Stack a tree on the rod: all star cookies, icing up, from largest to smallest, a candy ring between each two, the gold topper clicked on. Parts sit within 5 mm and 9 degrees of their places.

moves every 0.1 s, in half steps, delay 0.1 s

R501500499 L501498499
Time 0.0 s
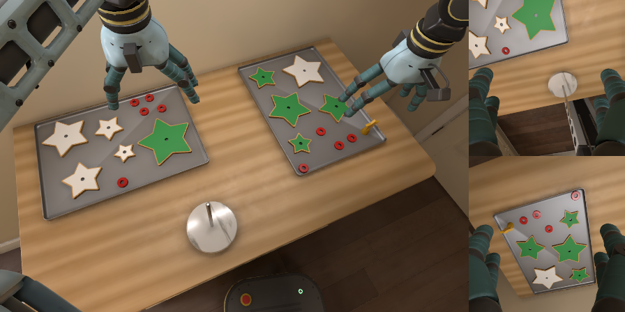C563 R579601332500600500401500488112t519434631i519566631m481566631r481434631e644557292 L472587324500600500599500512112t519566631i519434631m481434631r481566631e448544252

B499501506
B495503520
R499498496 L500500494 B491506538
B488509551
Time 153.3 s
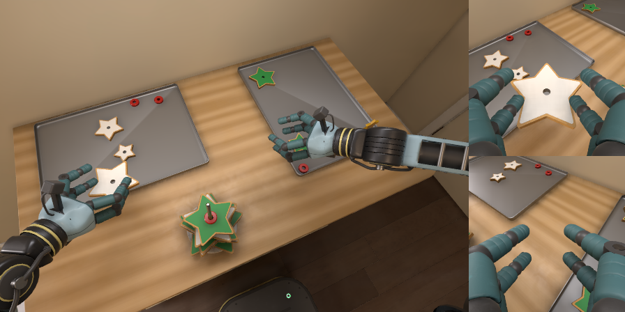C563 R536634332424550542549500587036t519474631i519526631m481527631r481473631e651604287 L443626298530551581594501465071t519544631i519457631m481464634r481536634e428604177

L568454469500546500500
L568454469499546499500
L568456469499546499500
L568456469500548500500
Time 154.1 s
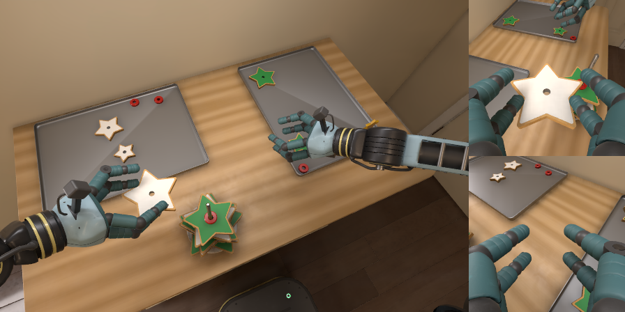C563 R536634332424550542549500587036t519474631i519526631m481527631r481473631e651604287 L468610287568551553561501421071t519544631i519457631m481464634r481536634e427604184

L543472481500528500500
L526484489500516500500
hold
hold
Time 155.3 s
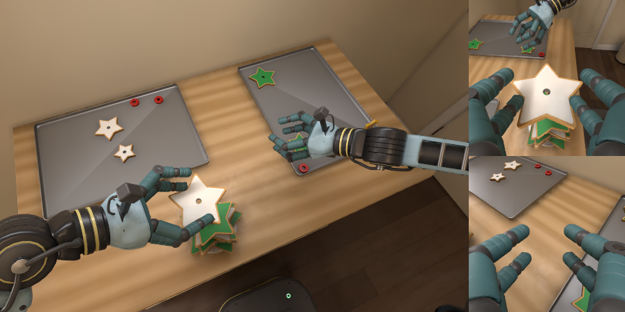C563 R536634332424550542549500587036t519474631i519526631m481527631r481473631e651604287 L489605282579546540545500411071t519544631i519457631m481464634r481536634e426604190

L514510497
L506514497
L503516497
L501516499
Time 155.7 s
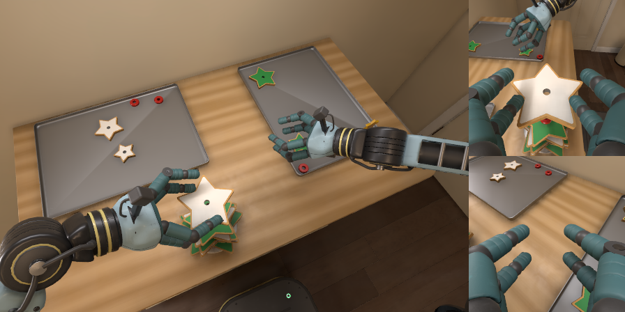C563 R536634332424550542549500587036t519474631i519526631m481527631r481473631e651604287 L491608282580545540545500411071t519544631i519457631m481464634r481536634e426605190

L501520499
L500534497
L500554497
L500572497
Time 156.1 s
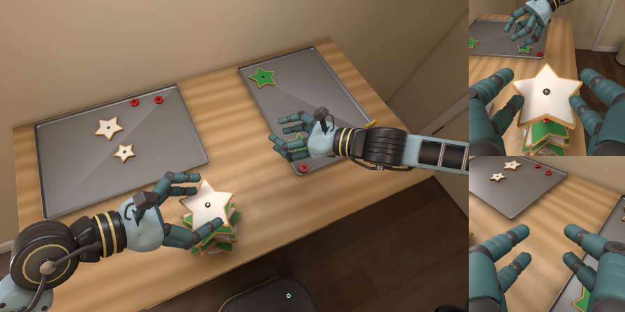C563 R536634332424550542549500587036t519474631i519526631m481527631r481473631e651604287 L491612282580545540545500411071t519544631i519457631m481464634r481536634e426605189

L500584497
L500580497
L500572497
L501552499
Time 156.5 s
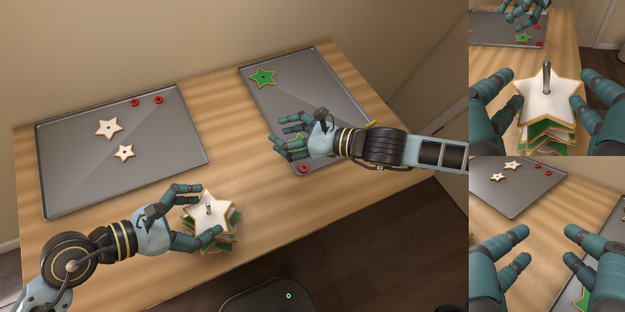C563 R536634332424550542549500587036t519474631i519526631m481527631r481473631e651604287 L491627282580544540545500411071t519544631i519457631m481464634r481536634e426607187

L501536499
hold
L500506497
hold
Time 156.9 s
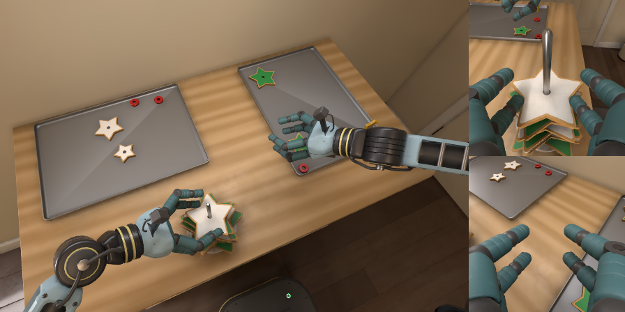C563 R536634332424550542549500587036t519474631i519526631m481527631r481473631e651604287 L491633282580544540545500411071t519544631i519457631m481464634r481536634e426609186

hold
hold
Lm500487500r500513500
Lm500482498r500518498
Lm500482498r500518498
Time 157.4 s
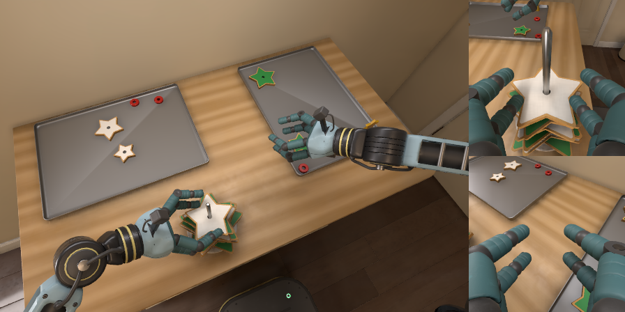C563 R536634332424550542549500587036t519474631i519526631m481527631r481473631e651604287 L491633282580545540545500411071t519544631i519457631m481463634r481537634e426609186

Lm500492498r500508498
Lm500502499r500498499
hold
Lm500505499r500495499
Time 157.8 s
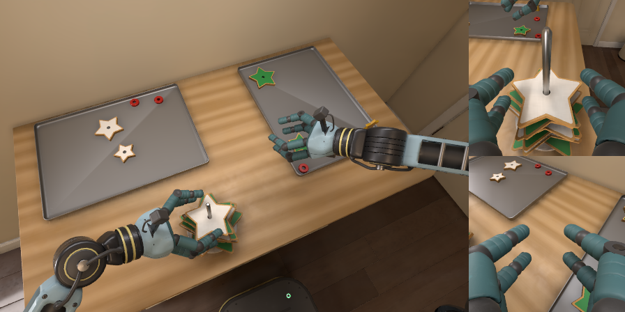C563 R536634332424550542549500587036t519474631i519526631m481527631r481473631e651604287 L491633282580545540545500411071t519544631i519457631m481449632r481551632e426609186

hold
Lm500502499
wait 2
R521506502500508500500m500499500r500501500 L500478497
R545512506499518499500 L494456494
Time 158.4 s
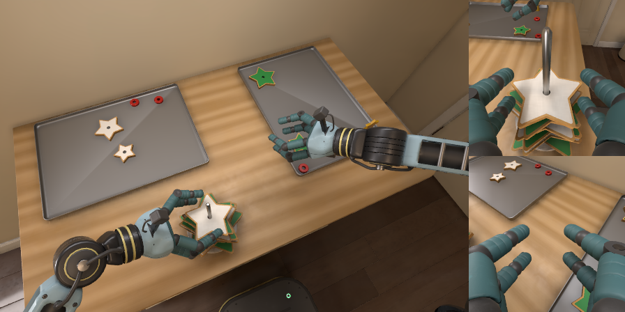C563 R536634332424550542549500587036t519474631i519526631m481527631r481473631e651604287 L491633282580545540545500411071t519544631i519457631m481454631r481546631e426609186

R575522510499530499500 L470440487501498501500
R596528512497538497500 L452434485501492501500
R607532515497542497500 L456424507500482500500
R609532516496544496500 L477412534500472500500
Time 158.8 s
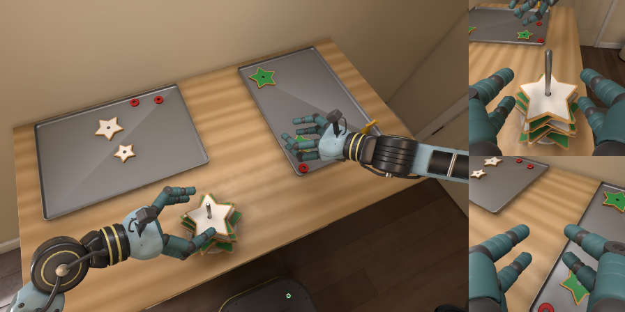C563 R547637334432551553562501579036t519474631i519526631m481526631r481474631e657605280 L487624281579545542546501411071t519544631i519457631m481454631r481546631e427606183

R612534519496544496500 L497406557499466501500
R612534519496546496500 L502406568499462501500
R612534519497546497500 L502412576500462503500
R606532516497544497500 L502422585500462503500
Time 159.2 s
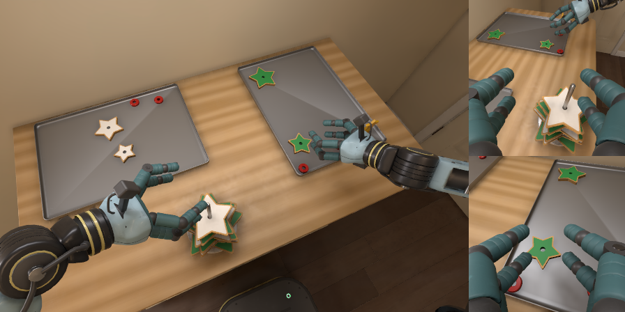C563 R567643338449554568580501559036t519474631i519526631m481526631r481474631e665605270 L484608289569546555562500422071t519544631i519457631m481454631r481546631e426605188

R589526513497536497500 L499438596500462503500e504484592
R568520509497528497500 L498456606499464501500e513480596
R538512505 L496474613500466500500e518480592
R518506502 L496490616500470500500
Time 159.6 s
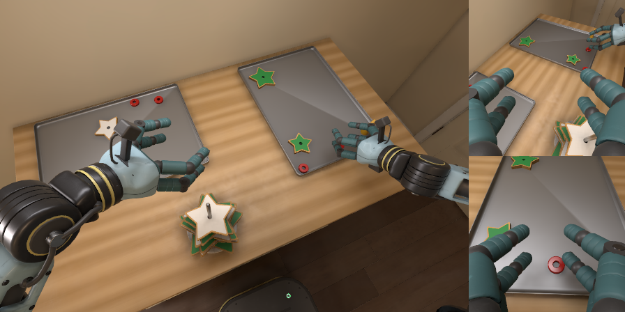C563 R584648341467555576592501540036t519474631i519526631m481526631r481474631e668604263 L483597306555548568578500437071t519544631i519457631m481454631r481546631e427603205

R504500499 L495498617500470503500
L495502617500472503500
L495502615500472503500
L495504609500472503500
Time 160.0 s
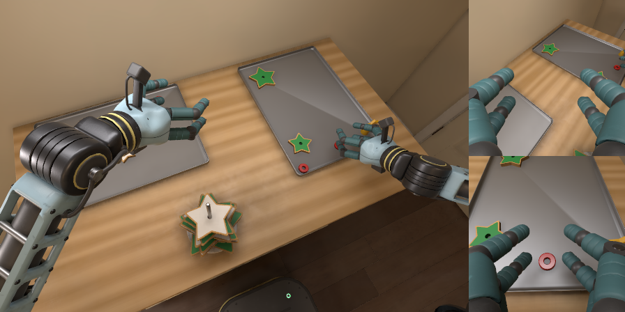C563 R586649342469556577593500537036t519474631i519526631m481526631r481474631e669604262 L482595328542549576588500452071t519544631i519457631m481454631r481546631e432600221

L496504590500476503500
L497504568501482501500
L497502537
hold
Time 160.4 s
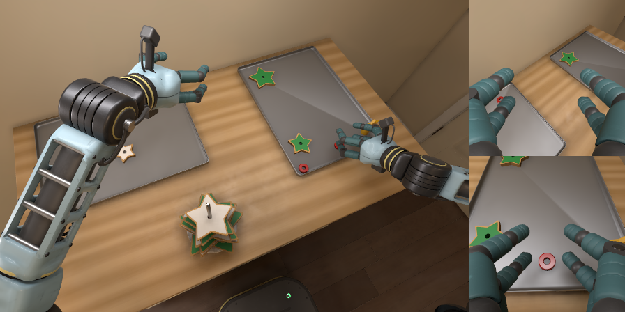C563 R586649342469556577593500537036t519474631i519526631m481526631r481474631e669604262 L481596345531550581593500464071t519544631i519457631m481454631r481546631e439597234

L499502501
hold
hold
hold
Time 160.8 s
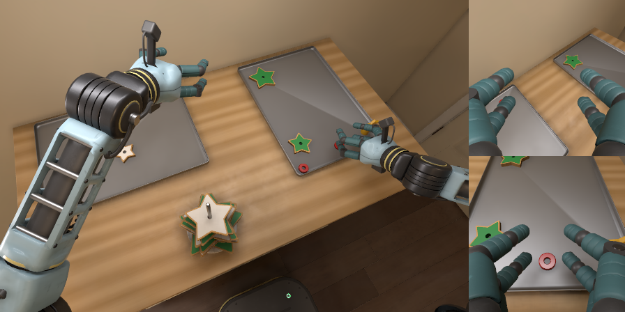C563 R586649341469556577593500537036t519474631i519526631m481526631r481474631e669604262 L480596347529550582594500466071t519544631i519457631m481454631r481546631e440597235

hold
L499500496
R497498497 L496500496
hold
hold
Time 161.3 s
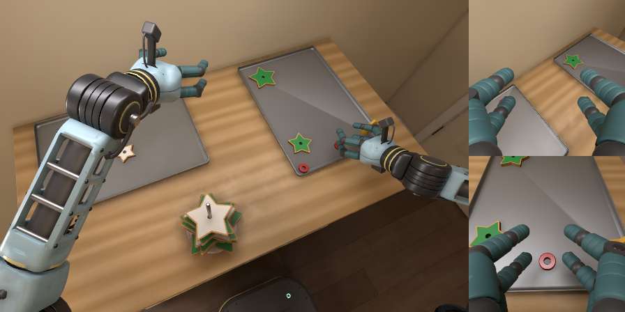C563 R586649341469556577593500537036t519474631i519526631m481526631r481474631e669604262 L480596347529550582594501466071t519544631i519457631m481454631r481546631e440597235

hold
R499514501
R497528506
R497538508
R499538507
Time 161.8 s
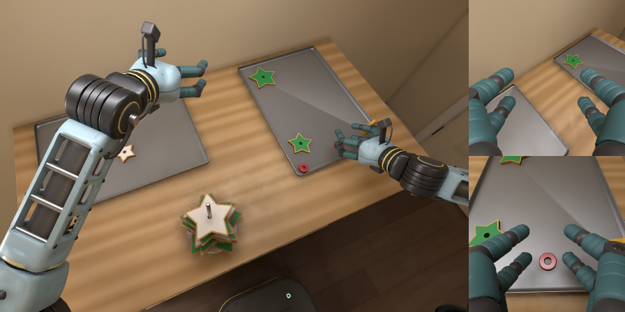C563 R586651342469556577593500537036t519474631i519526631m481526631r481474631e668604263 L480596347529550582594501466071t519544631i519457631m481454631r481546631e440597235

R500534503
R499526499
R500516497
L500498497
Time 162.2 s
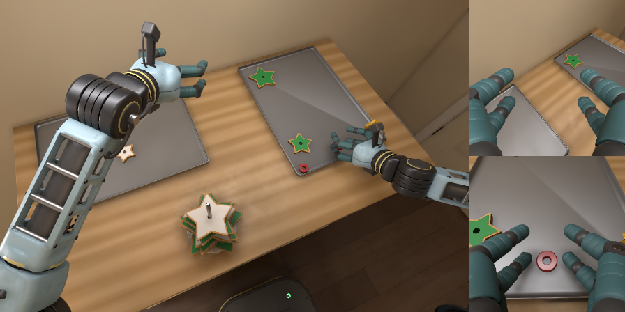C563 R586657343469556577593500537036t519474631i519526631m481526631r481474631e667606265 L480596347529550582594501466071t519544631i519457631m481454631r481546631e440597235

hold
hold
R499498499m500495500r500505500
Rm500497501r500503501
Rm500497501r500503501
